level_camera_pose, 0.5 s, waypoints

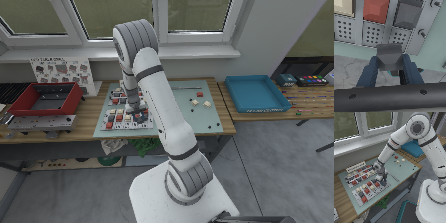R -176 698 486, 7 98 -17, 94 0 34, 39. Base. Head -27 52. Camera 793, 0 79 62, 100 0 0
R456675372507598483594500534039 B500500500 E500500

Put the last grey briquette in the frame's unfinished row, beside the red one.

R425678371502598481600500510029
